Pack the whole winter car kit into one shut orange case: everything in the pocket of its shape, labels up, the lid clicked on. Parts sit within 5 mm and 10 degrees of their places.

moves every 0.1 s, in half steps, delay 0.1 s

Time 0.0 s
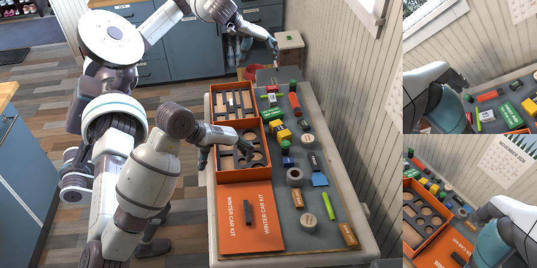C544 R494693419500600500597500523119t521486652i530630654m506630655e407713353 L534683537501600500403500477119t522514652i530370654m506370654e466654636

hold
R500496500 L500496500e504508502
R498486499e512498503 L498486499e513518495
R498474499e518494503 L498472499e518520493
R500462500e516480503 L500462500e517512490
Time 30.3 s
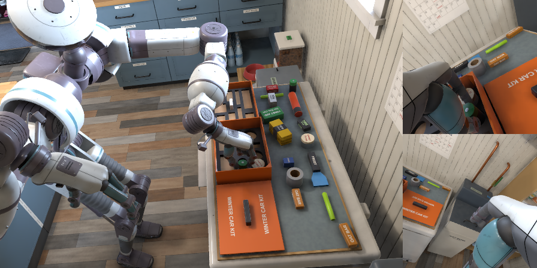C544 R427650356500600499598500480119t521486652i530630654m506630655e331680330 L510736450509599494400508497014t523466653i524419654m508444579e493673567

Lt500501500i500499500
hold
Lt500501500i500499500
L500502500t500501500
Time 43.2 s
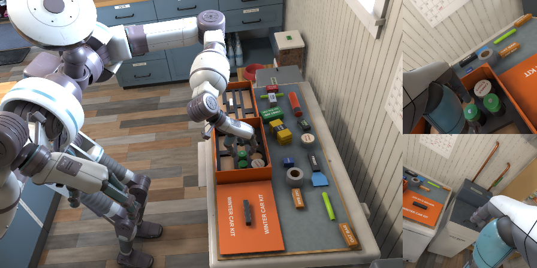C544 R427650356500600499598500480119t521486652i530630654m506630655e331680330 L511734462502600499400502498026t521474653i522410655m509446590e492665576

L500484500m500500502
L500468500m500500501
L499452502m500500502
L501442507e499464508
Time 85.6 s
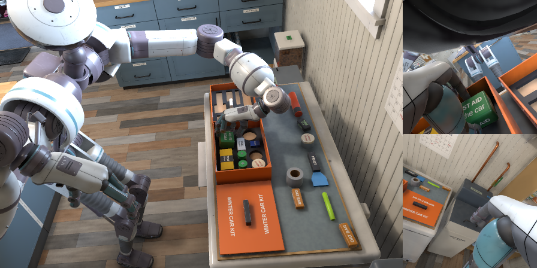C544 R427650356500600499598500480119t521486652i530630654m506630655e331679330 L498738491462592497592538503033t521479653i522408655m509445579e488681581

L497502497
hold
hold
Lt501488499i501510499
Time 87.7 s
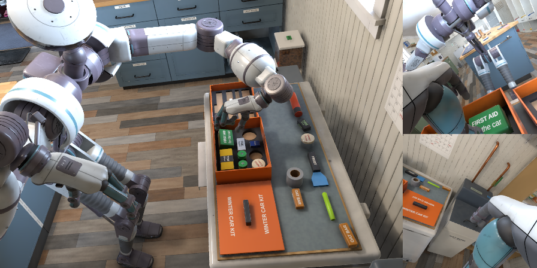C544 R427650356500600499598499480119t521486652i530630654m506630655e331680330 L501724487465593493592536517040t522484653i522401655m509446587e489675584

L526488479496464494500m500500505
L525492476496462494500m500499504e492494529
L525496478498462495500e492490529
L524498475498462495500
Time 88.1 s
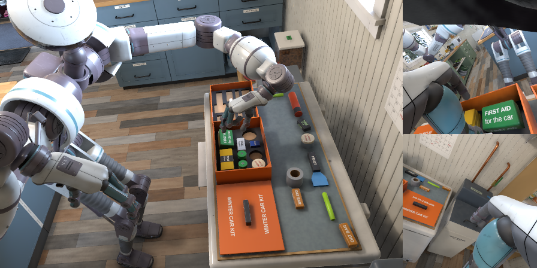C544 R427650356500600499598500480119t521486652i530630654m506630655e331680330 L507722482472595483586532540040t522484653i522401655m508445592e487673590

L524500475497462492500
L525502478497462492500
L525500476499462493500
L524500475499462493500e491490527
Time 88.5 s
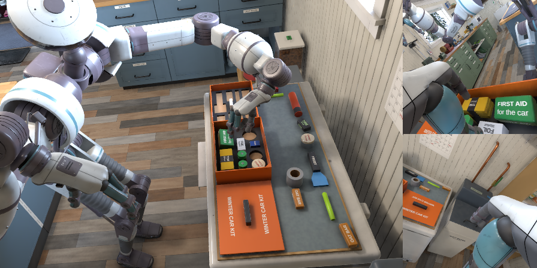C544 R427650356500600499598500480119t521486652i530630654m506630655e331680330 L513722477482596477573529562040t522484653i522401655m508445593e485674595

L524500473499462493500e491486527
L524500473499462493500
L524502475501462494500
L524502475501462492500
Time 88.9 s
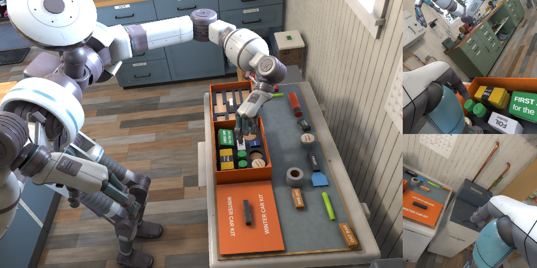C544 R427650356500600499598500480119t521486652i530630654m506630655e331680330 L518722471493596474555526580040t522484653i522401655m508445593e483671599

L524502473503462493500e497476512
L524500473503462493500e498470510
L525500472503462493500e499468506
L523502473503462493500e501466503
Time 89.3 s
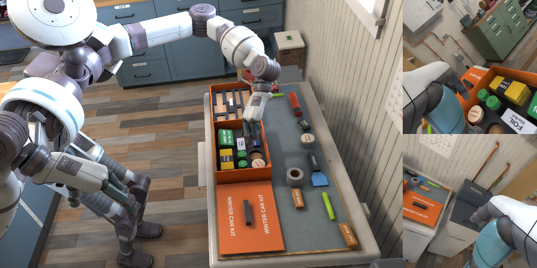C544 R427650356500600499598500480119t521486652i530630654m506630655e331680330 L524722466504597476532521592040t522484653i522401655m508445593e483665601

L525502472503462493500e504458495
L525500472503462493500e507450490
L525500472505462493500e509438480
L525502472504462495500e510432472
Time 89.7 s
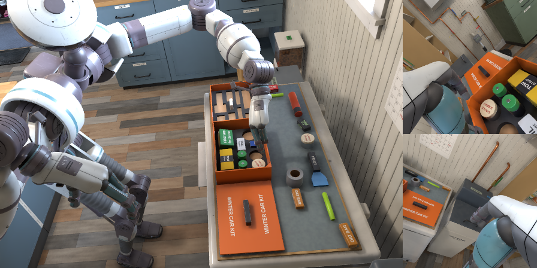C544 R427651356500600499598500480119t521486652i530630654m506630655e331680330 L530722460514597482506518598040t522484653i522401655m508445593e485655598

L526498470504462495500
L525504472507462494500
L526498470507462494500
L526500470506462496500
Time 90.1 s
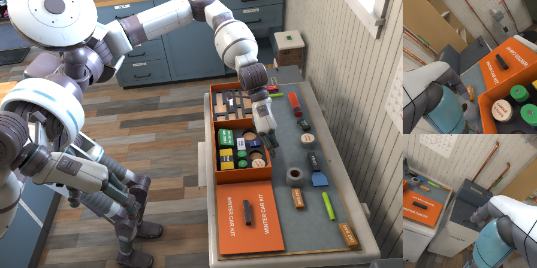C544 R427650356500600499598500480119t521486652i530630654m506630655e331680330 L536722454520597490480514597040t522484653i522401655m508445593e487641589

L528500471506462496500e511472448
L530500471507462494500
L530500471508462497500
L528502471508462497500
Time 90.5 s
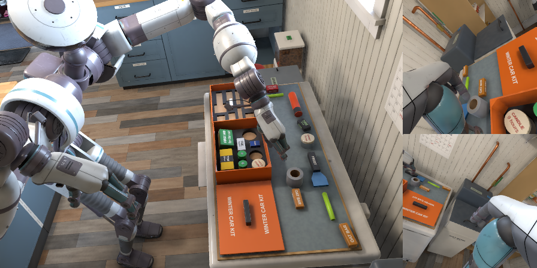C544 R427650356500600499598500480119t521486652i530630654m506630655e331680330 L542722449522598500454510588040t522484653i522401655m508445593e490638578

L528500471508462497500
L528500471508462497500
L528502471507462499500e510496426
L528506471507462499500e508494421
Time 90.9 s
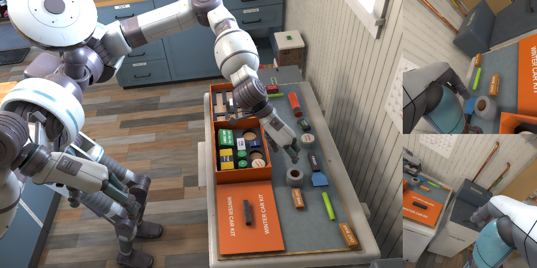C544 R427650356500600499598500480119t521486652i530630654m506630655e331679330 L548722443520597511432506573040t522484653i522401655m508445593e492638565

L528510471507462499500e506500420
L524520473508466501500e505510422
L523524477506472501500e504514430
L518536484504478500500e503522447
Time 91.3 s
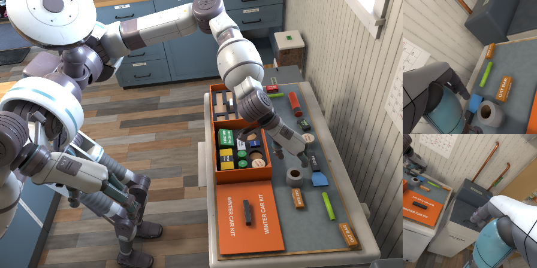C544 R427651356500600499598500480119t521486652i530630654m506630655e331679330 L553725438515597520416502554040t522484653i522401655m508445593e494639549

L511540489503486499500e502522464
L506524496503494499500
hold
hold
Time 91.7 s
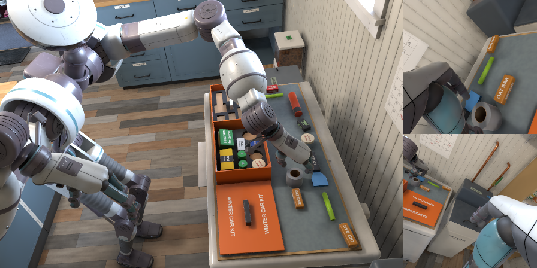C544 R427650356500600499598500480119t521486652i530630654m506630655e331680330 L555730437514596522413501549040t522484653i522401655m508445593e494642544

L498500499
hold
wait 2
L500502500
hold
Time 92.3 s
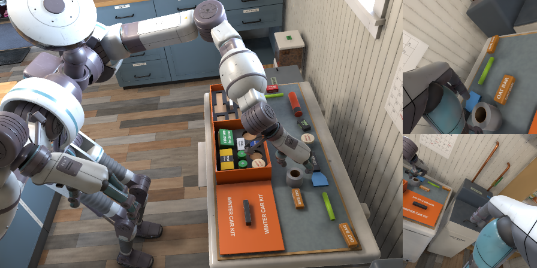C544 R427650356500600499598500480119t521486652i530630654m506630655e331680330 L555730437514596522413502549040t522484653i522401655m508445593e494642544

hold
hold
L501520498t500503500i500496500
L500542500t500504500i500495500
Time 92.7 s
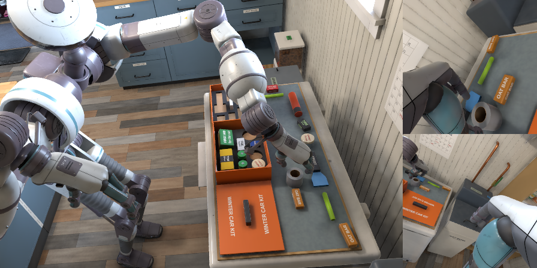C544 R427650356500600499598499480119t521486652i530630654m506630655e331680330 L555732437514596522413502549041t522484653i522400655m508445593e494643544

L498548499501500498500
L500534500
L500518500
hold
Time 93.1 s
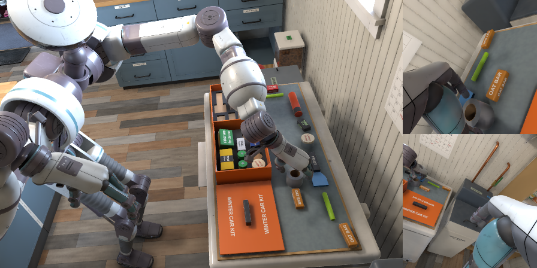C544 R427651356500600499598500480119t521486652i530630654m506630655e331680330 L554740437515596523413502549046t522487653i522396655m508445593e494648543

hold
hold
hold
hold
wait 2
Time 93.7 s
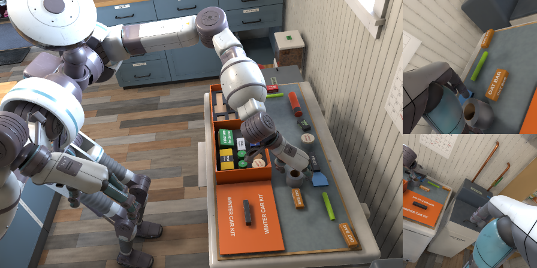C544 R427650356500600499598500480119t521486652i530630654m506630655e331680330 L554739437515596523413502549046t522487653i522396655m508445593e494648543

hold
Lt500495500i500503500
Lt500494500i500504500
Li500505500
Lt500496500i500505500
Lt500496500i500505500
Li500505500
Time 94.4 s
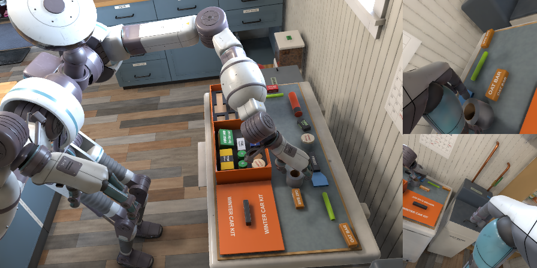C544 R427650356500600499598500480119t521486652i530630654m506630655e331680330 L555739437515596523413502549037t522481653i522402655m508445593e494648543

Lt499497500i500505500
Lt499497500i500505500
Lt500496500i501506500
Lt500501500i500501500
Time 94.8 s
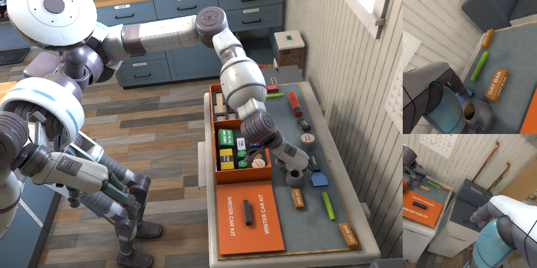C544 R427650356500600499598500480119t521486652i530630654m506630655e331680330 L555739437515596523413502549032t521478653i522407655m509445593e494648543

Lt501496499i501505499m500500499
Lt501491499i501509499m500501496
Lt501488498i501512498
Li501511498m500500496
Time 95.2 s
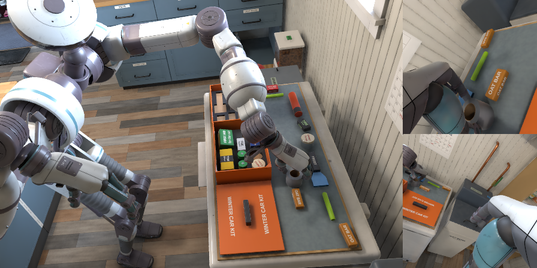C544 R427650356500600499598500480119t521486652i530630654m506630655e331680330 L555739437515596523413502549030t521478653i522409655m509446590e494648543

L499492502t501487498i501512498m500500496e499486497
L499476502m500500496
L498456506m500500496
L493442512m500500496
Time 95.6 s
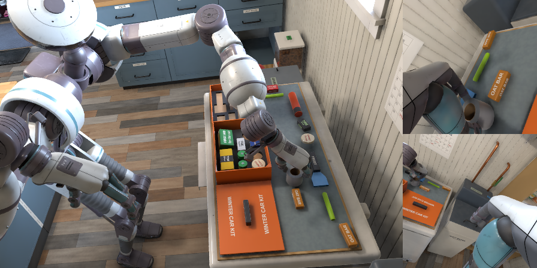C544 R427650356500600499598500480119t521486652i530630654m506630655e331680330 L554735437515596523413502549029t522477653i522409655m509446585e494644544

L484432528e495454537
L471430548503500499500m500500496e492444555
L460436568e491446572
L452448582503500497500e487456581
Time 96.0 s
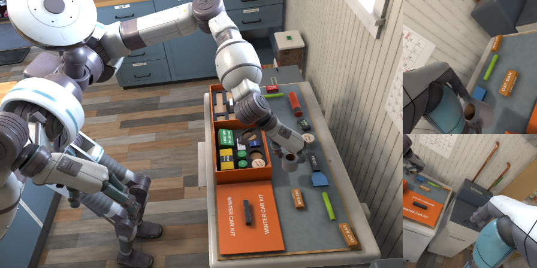C544 R427651356500600500598500480119t521486652i530630654m506630655e331680330 L549721447516596523413503549029t522477653i522409655m509446580e492634555

L449462589503500497500m500499498e484464589
L447474593505498498500e481468585
L447480593e478474586
L447484595505500498500e475478589
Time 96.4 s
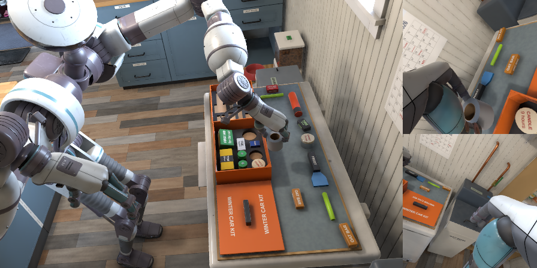C544 R427650356501600500598499480119t521486652i530630654m506630655e331680330 L538714466519595525413504549030t522477653i522409655m509445579e488627574

L444496596505500498500e473484589
L444502596505500498500e471490583
L448514591504500500500e471498577
L451534584504498500500
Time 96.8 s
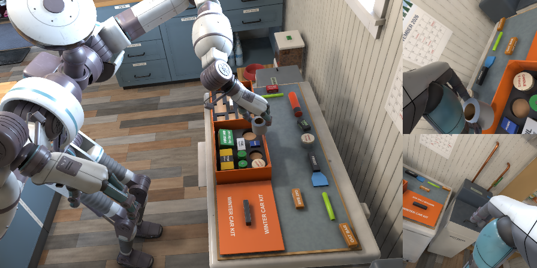C544 R427651356500600500598500480119t521486652i530630654m506630655e331680330 L526715485521594527413505550030t522477653i522409655m509445579e482625593

L464546565
L475560544504500500500
L487560525e503526508
L493552510
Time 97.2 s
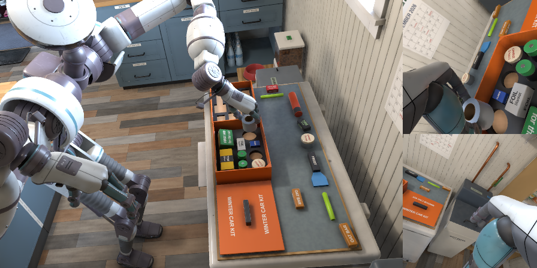C544 R427650357500600499598500480119t521486652i530630654m506630655e331680330 L520726496522593529413505549030t522477653i522409655m509445579e480631600

L497534501
hold
hold
hold
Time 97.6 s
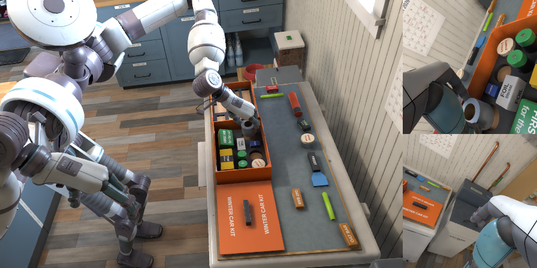C544 R427650356500600499598500480119t521486652i530630654m506630655e331680330 L520730496522593530413504549030t522477653i522409655m509445579e481633600

L500500500
L500502500
L501514498
L503524499
L503522499
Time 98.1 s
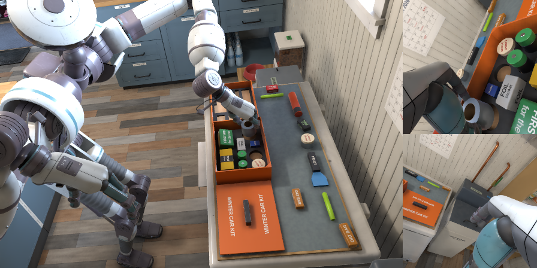C544 R427650356500600499598500480119t521486652i530630654m506630655e331680330 L520732496522593530413504549030t522477653i522409655m509445579e482635599

L500512500
L497504497
L495500496
L498502499496500505500
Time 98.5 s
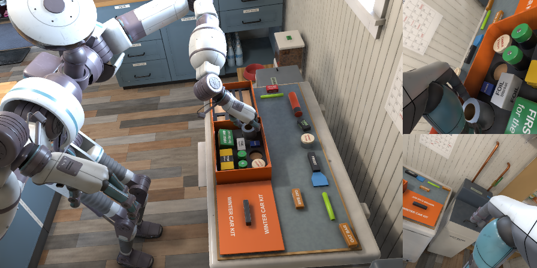C544 R427650356500600499598500480119t521486652i530630654m506630655e331680330 L520734496522593530413504549030t522477653i522409655m509445579e483637598

L505506504492500508500
L507510509489500511500e488506528
L507514509489500511500
L506512507
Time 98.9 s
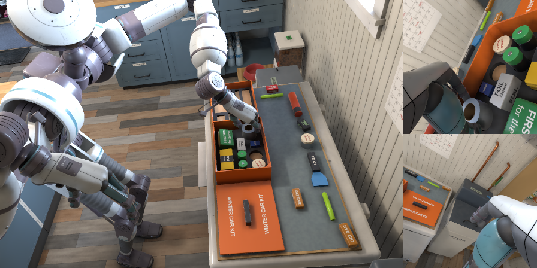C544 R427650356500600499598500480119t521486652i530630654m506630655e331680330 L520736496516596524413502549030t522477653i522409655m509445579e481638603

L502510501
hold
hold
hold
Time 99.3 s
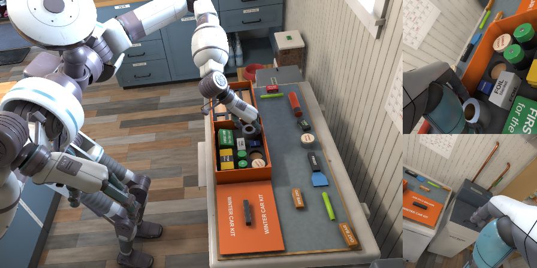C544 R427650356500600499598500480119t521486652i530630654m506630655e331680330 L521738497515596523413502549030t522477653i522409655m509445579e480639604

hold
L500500500t500491499i501509499
Lt500497500i500503500
Lt500501500i500499500
hold
